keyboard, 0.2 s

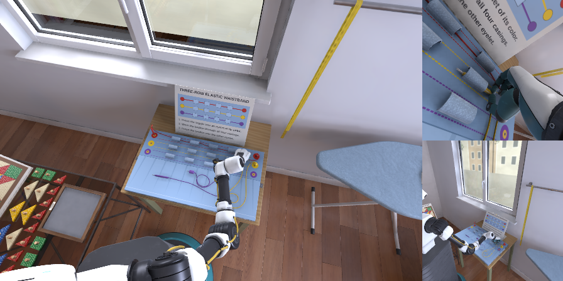R 159 1121 480, 25 97 -6, 23 0 97, 0, tips 17 37 106, 19 52 107, 7 43 74, -10 40 66, -22 39 59. Base. Camera 1118, -1 88 48, 100 1 0

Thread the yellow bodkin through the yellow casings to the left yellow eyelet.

> a8 r1 w3 thumb 0 2 0 index 0 -2 -1
